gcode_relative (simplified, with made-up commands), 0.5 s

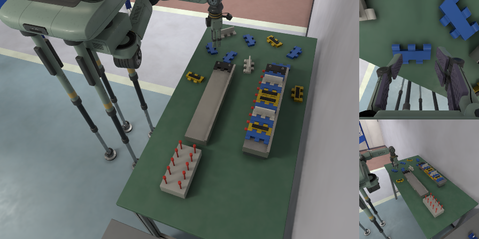R 566 324 75, -1 -1 -100, 52 -85 1, 59. Base. Camera 910 -823 1035, -28 51 -81, 93 37 -9

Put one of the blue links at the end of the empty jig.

G91 G1 X5.2 Y15.9 Z-7.2 A-0.1 B0.0 C6.5 S59.1
